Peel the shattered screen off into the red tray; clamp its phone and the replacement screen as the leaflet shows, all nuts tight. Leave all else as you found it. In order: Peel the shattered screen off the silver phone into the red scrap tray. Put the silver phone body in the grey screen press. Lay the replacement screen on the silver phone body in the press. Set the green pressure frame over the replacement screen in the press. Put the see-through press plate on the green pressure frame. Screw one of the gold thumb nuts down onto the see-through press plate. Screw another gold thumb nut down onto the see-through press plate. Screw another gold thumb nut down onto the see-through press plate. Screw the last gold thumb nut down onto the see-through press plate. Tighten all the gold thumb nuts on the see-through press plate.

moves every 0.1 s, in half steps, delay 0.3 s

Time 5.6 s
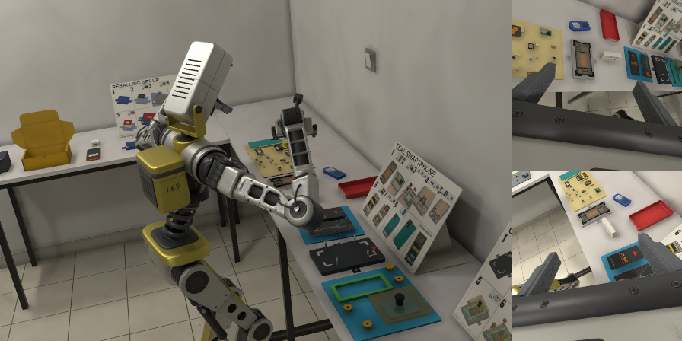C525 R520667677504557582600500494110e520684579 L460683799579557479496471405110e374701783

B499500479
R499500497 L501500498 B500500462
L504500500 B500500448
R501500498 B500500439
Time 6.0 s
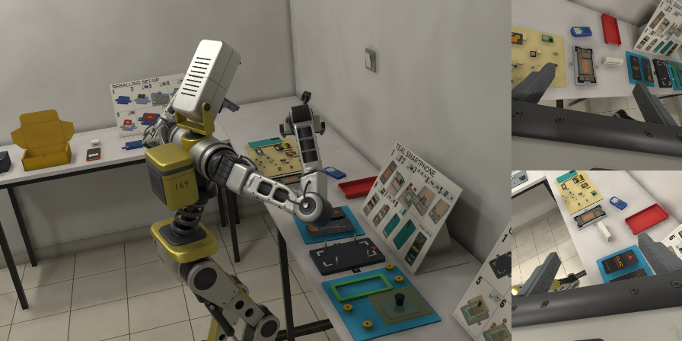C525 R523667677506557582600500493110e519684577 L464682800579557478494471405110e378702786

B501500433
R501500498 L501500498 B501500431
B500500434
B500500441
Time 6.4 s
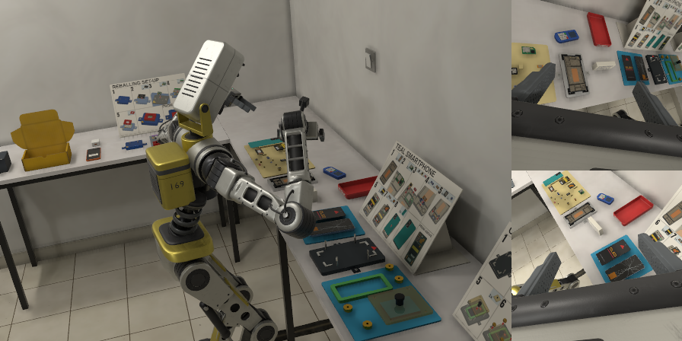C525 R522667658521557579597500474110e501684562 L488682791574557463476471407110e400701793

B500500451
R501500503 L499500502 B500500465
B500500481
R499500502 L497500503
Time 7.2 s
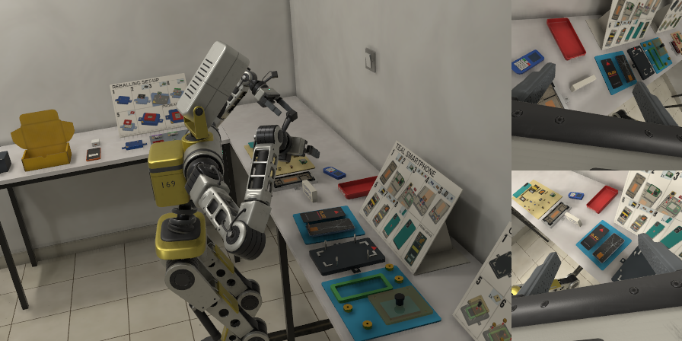C525 R518667639538557573589500454110e476684549 L513682775564557448457471415110e426702796

R508514507495506502478 L502510479502506501460
R519530518490512504500 L505522457504512500460
R529546529485516509500 L507534434506518500460
R536558534481522514500 L508542417506522500466
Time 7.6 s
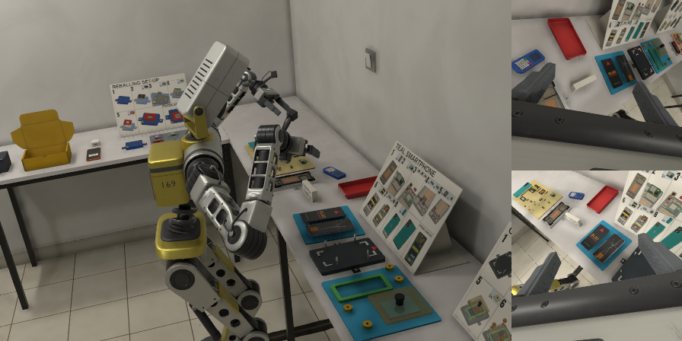C525 R518667639538557573589500454109e478684550 L513683775564557448457471415108e426702796

R539566537479526515500 L508546406509526499500
R540568540479526515500 L509548404510528497500
R540568540478526517500 L508548406508526497500
R538564539480526518500 L509544409507526499500
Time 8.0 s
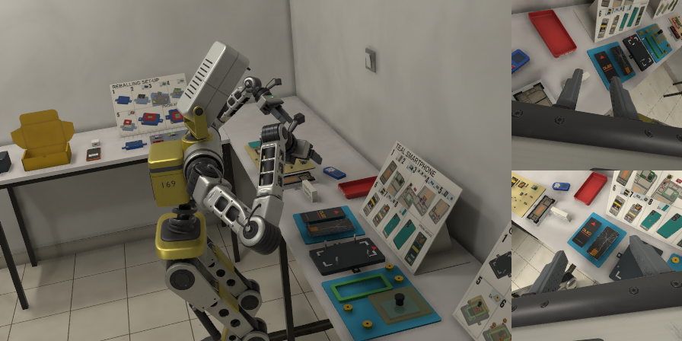C525 R526680646542571557580501440088e492685559 L514692756554560442443476422036e427701796

R530554534483522515500 L507536423507522499500
R523542524488518513500 L505528439505516498500e517442516
R520536521491516511500 L505526450503514497500e519452512
R523540524490516513500 L506528448503514497500e538506498
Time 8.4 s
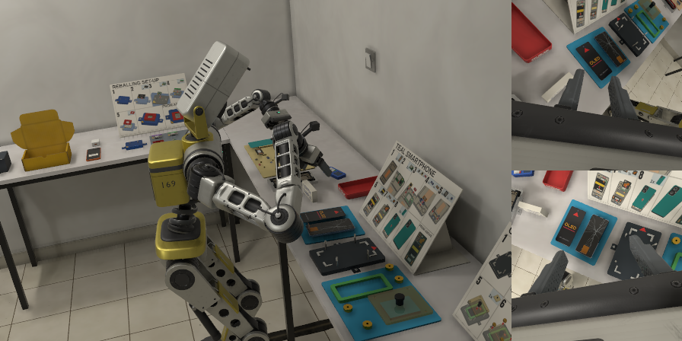C525 R534694655541583538567500426088e505686573 L516701737543564436429481432036e431693799

R528550531487518516500 L507534434506518496500e561562484
R531558536486522518500e529496557 L510540418506524496500
R534562539487526521500e528490559 L511544409507526494500
R536564540488526523500e525498566 L509544409507526494500
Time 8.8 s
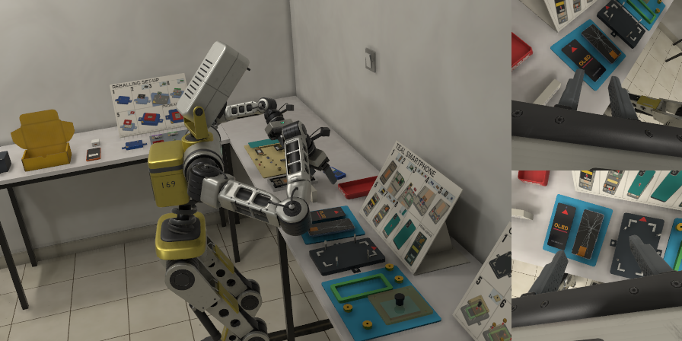C525 R538701659537589527559500419088e511687583 L517707727538565434422484439036e439694798

R535564542488526523500 L507546408509524495500
R532566543490526524500 L509546409507524494500
R532566543492526525500 L509546409507526494500
R532564543492526525500 L509546409505526493500
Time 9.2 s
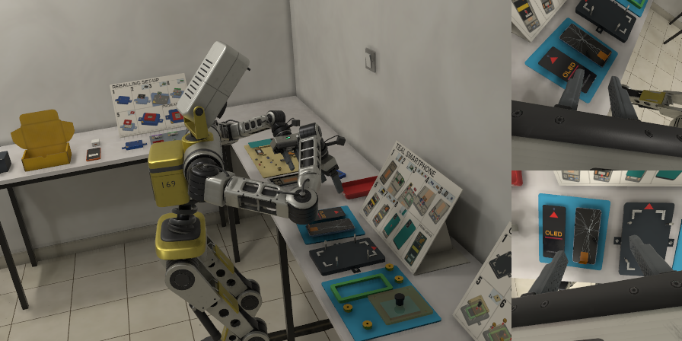C525 R546715668525596512542500409088e517687597 L519716707527567431411490455036e457709788

R529562540495522522500 L508546411505524493500
R523560533497518518500 L507546419505522493500
R515556521497512512500 L506548438504518495500
R508548512500506506500 L505550461501512496500
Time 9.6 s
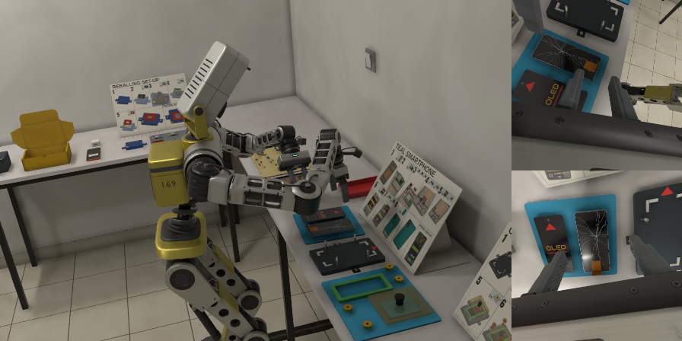C525 R553731678506600501522500402088e519690614 L521728684516570430403497475036e471718774

R502536505 L503542482
R501526503 L500530494
R500514500 L500516500500500500500
R500506500 L501508503
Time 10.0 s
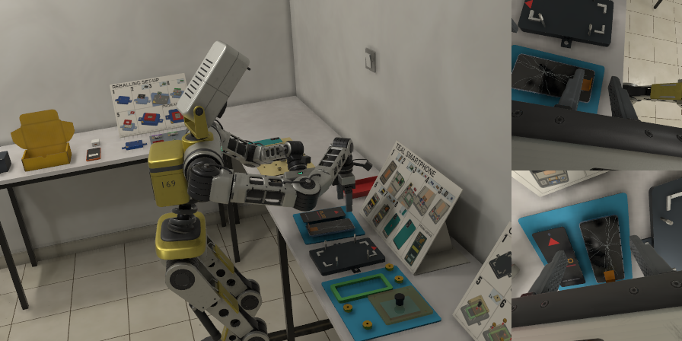C525 R555741681500600499516499401088e518693620 L522737675511571430401500484036e474722767

hold
L500500500
hold
hold
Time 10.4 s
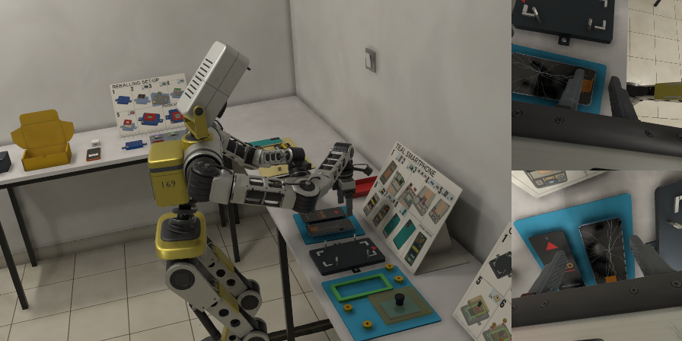C525 R555744681500600500516500401088e517694620 L522740674511571430401500485036e473723767

R502520494500502500500 L501516496
R504540491 L504534491
R504552491500502500500 L504544491
R503552493 L502542494
R502546494 L499536497
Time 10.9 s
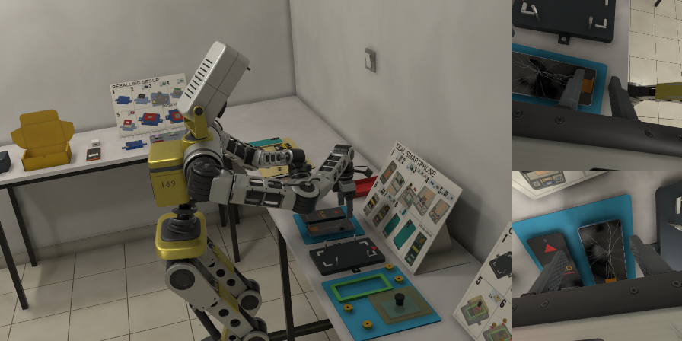C525 R556748680500600500515500401088e517696620 L522744674511571430401500484036e473724766

R501536498 L501530498
R499524502 L500522500
R500518500 L500514500
L500508500
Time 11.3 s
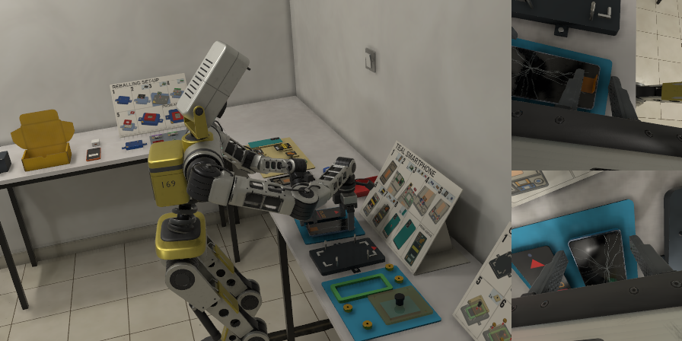C525 R556758679500600500515500401088e516700620 L523752673511571430401500484036e470727765

L500502500
hold
hold
hold
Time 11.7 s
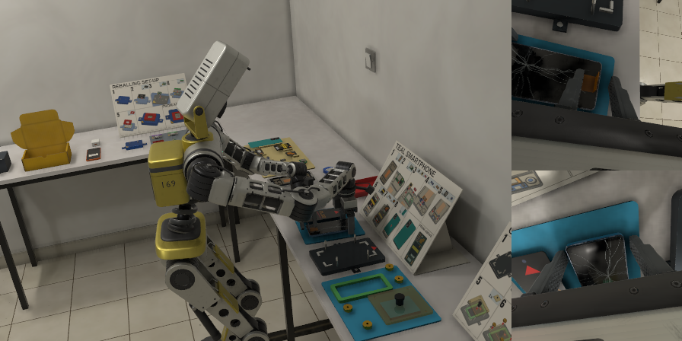C525 R556760679500600500515500401088e515701620 L522754673511571430401500484036e470727765

R500500500500500500480 L500500500500500500464
hold
hold
hold
R500500500500500500493
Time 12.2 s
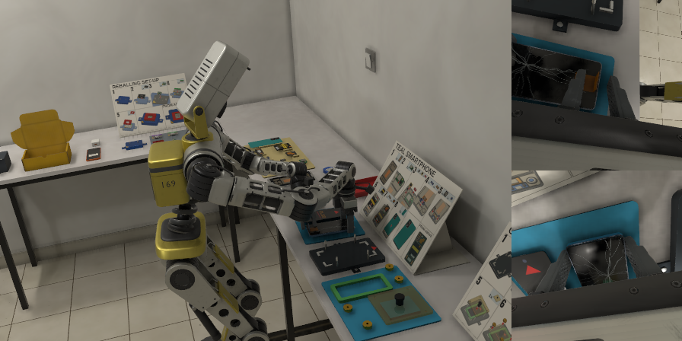C525 R556760679500600500515500401074e515701620 L523754673511571430401500484001e470727765

R500500500500500500504
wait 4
L500498500499500502500
L500494500499500504500
L502490501498500506500
L502488501499500508500
L502488501499500508500
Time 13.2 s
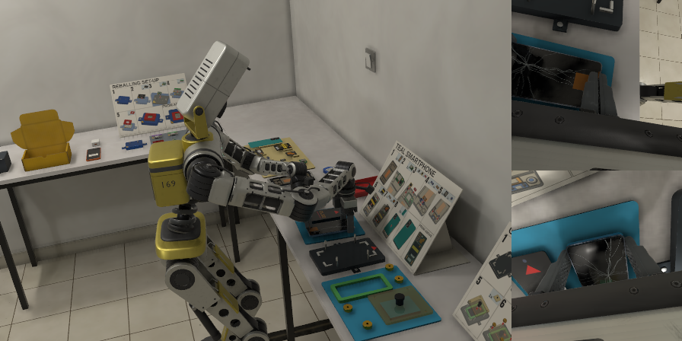C525 R556760679500600500515500401074e515701620 L522754673510571430401499484000e470727765

L502488501499500508500
L503488499499500508500
L500490500500500506500
L486494498500500500500
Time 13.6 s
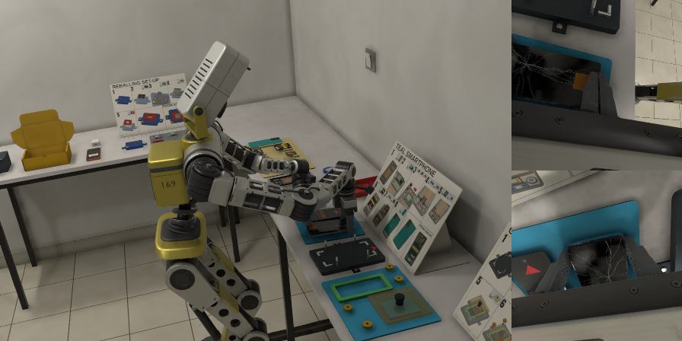C525 R556760679500600500515500401074e515701620 L523751673505570429402492485000e472726764

L470498494500500494500
L457502494502500490500
L453502494503500488500
L457500494500500489500
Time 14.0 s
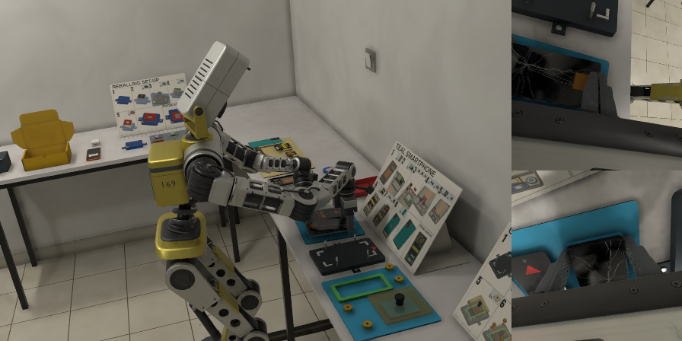C525 R556760679500600500515500401074e515701620 L521749672505570429402491485000e471726765

L470500494501500492500
L483500495
L492500499
L497500501500502500500
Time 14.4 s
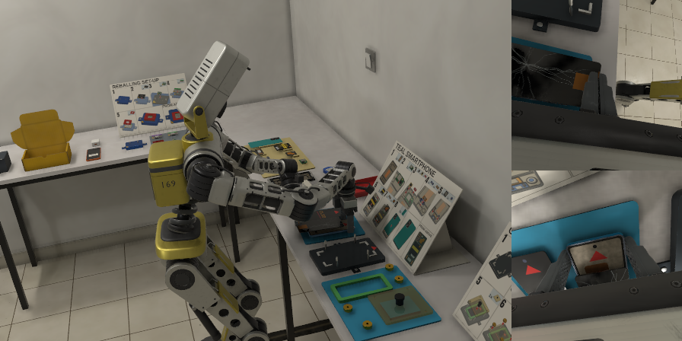C525 R556760679500600500515500401074e515701620 L512750671510570430401499484000e466728768

L500500500
hold
hold
R500500500500500500512 L495492522
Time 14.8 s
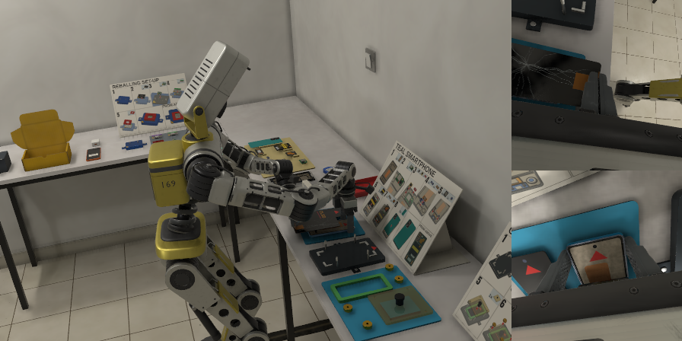C525 R556760679500600500515500401074e515701620 L510750671511571430401500485000e466728768

L489480548
L482462571
L481450585
L489444591
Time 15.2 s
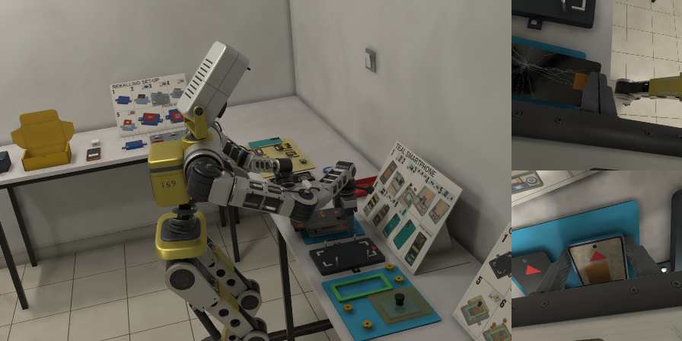C525 R556760679500600500515500401086e515701620 L509748676511571430401500485000e463725772

L502442591500498500500
L522446591
L541454590500498500500
L557462588
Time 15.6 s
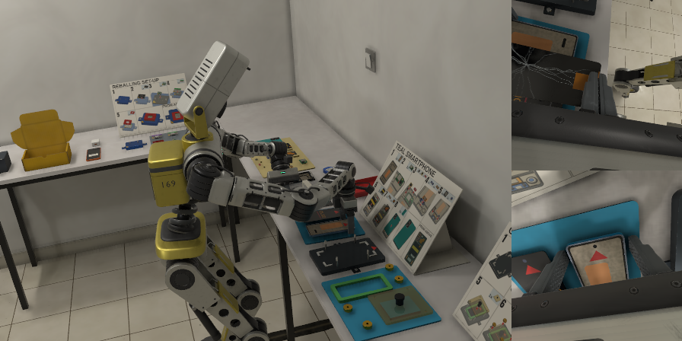C525 R556760679500600500515500401086e515701620 L507735697512571430401500484000e455713787

L564468586500496500500
L565468585
R500500500501500498500 L565468585500496500500
R494498498502500490500 L568470583500496500500
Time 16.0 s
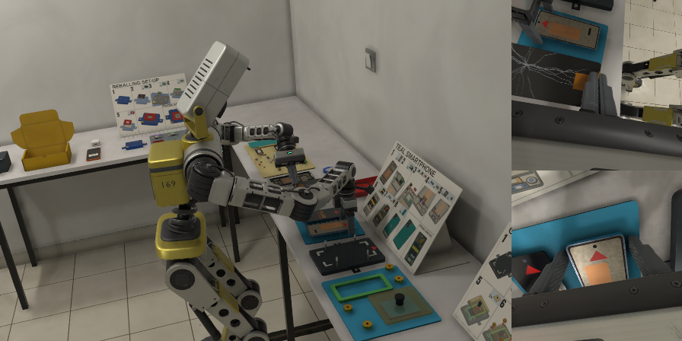C525 R556760679500600500515500401086e515701620 L518727714513571430402500482000e453704792

R488498497503500482500 L568474582500496500500
R480496496505500472500 L573488577500496500500
R474494496506500464500 L579506571
R470494494506500459500 L585530556503498499500
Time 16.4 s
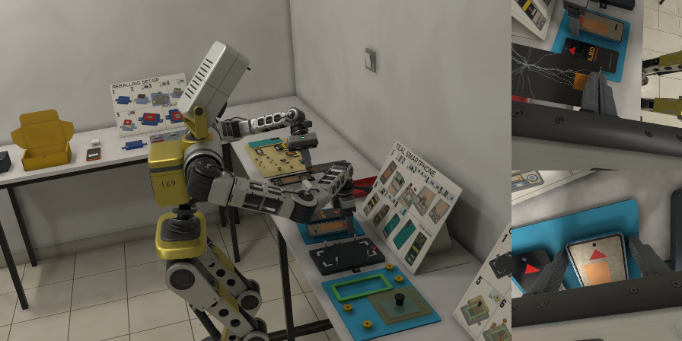C525 R555759679507600501515500401086e515702616 L533721732514570430402500480000e459701792

R469496496506500457500 L588552540503498499500
R469498496506500459500 L584566527
R473496498506500464500 L581570520
R477498497506500470500 L571564516
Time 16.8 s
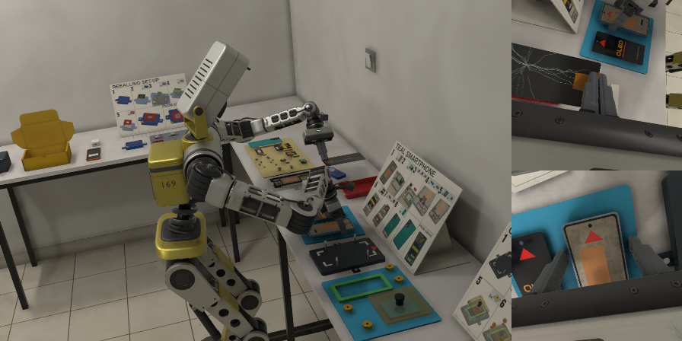C525 R548758678540591506515500401086e512705605 L553728746515570430402500479000e472702785

R482498497504500474500 L559556513503498499500
R486498497503500482500 L544544509
R492498499502500490500 L530530506
R497500501500500496500 L516516502
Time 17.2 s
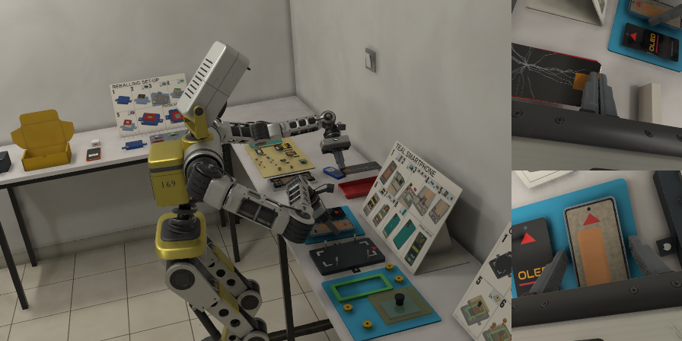C525 R544757677558581509515501401086e510709600 L566739749515570430402500478000e487701773

L506506500
R500500500
L502502501
hold
